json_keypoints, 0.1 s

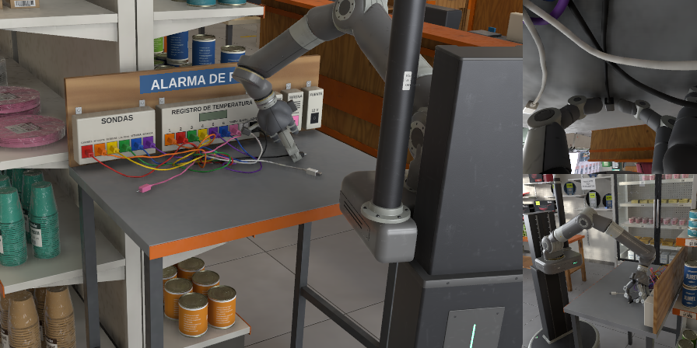R 675 134 7, 2 -50 -87, 100 -5 5, 22, tips 0 -23 158, 30 126 156, 0 22 160, -30 124 158. Camera -1175 636 687, 91 -20 -36, -20 -98 4
{"arm": {"points": [673.1, 194.4, 111.4, 654.3, 135.5, 6.4, 696.4, 133.3, 8.6], "thumb": [0.0, -23.5, 158.0], "index": [30.3, 125.8, 155.9], "middle": [0.0, 22.0, 159.9], "ring": [-30.3, 124.1, 157.6]}}

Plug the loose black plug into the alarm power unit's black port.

{"arm": {"points": [674.6, 194.5, 108.9, 658.6, 134.9, 4.7, 690.9, 133.3, 5.6], "thumb": [0.0, -18.5, 158.0], "index": [30.3, 124.7, 157.1], "middle": [0.0, 17.0, 159.9], "ring": [-30.3, 124.8, 156.9]}}
